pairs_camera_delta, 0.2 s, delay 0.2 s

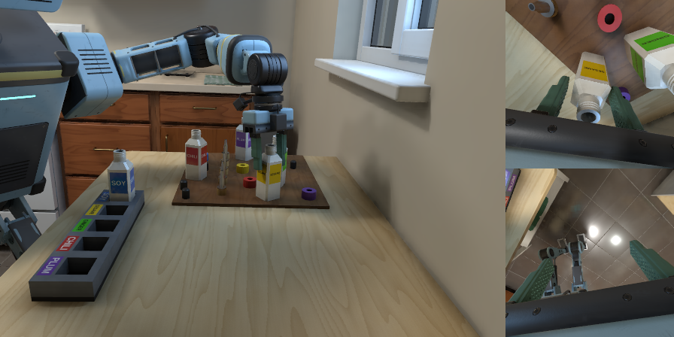R -544 -60 459, -4 95 32, -60 23 -76, 110. L 39 -14 909, 3 98 22, 80 -16 58, 58. Base. Camera 1153, 4 -95 -32

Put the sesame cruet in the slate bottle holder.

R: position x=+0 y=+0 z=+0 | L: position x=+0 y=-1 z=+0 rotation rx=+0.0 ry=+0.5 rz=+0.1 grip=-26 | base forward=+0 left=+0 turn_left=+0.0
